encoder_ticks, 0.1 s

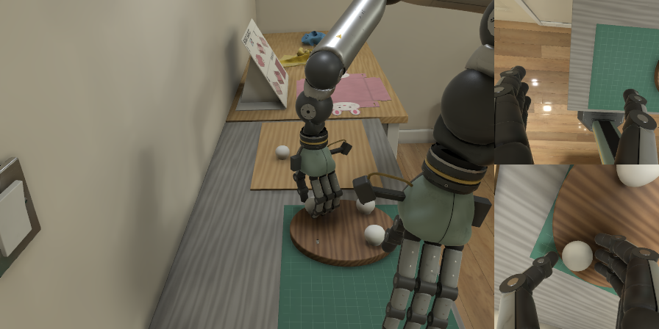R joints 103 16 -127 85 -58 15 34, 579 -112 47, 1 0 -100, -58 81 -1, 50, tips 0 -35 145, 23 33 146, 0 33 147, -23 32 147. L joints 141 65 -135 125 -72 6 -125, 485 346 221, 26 -1 -97, 0 -100 1, 126, tips 0 76 145, 23 -74 147, 0 -74 147, -23 -74 147. Torso joints 720. Base. Camera 599 802 617, 12 -88 -45, -99 -10 -7
3220,2226,607,3016,1392,2214,2436,50,0,-35,145,23,33,146,0,33,147,-23,32,147,3650,2784,517,3468,1230,2112,627,126,0,76,145,23,-74,147,0,-74,147,-23,-74,147,720,0,0,2048

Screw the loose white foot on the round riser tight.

3223,2223,601,3016,1399,2219,2126,50,0,-34,145,23,32,146,0,34,147,-23,32,147,3652,2784,518,3468,1229,2114,627,126,0,76,145,23,-74,147,0,-74,147,-23,-74,147,719,0,0,2048
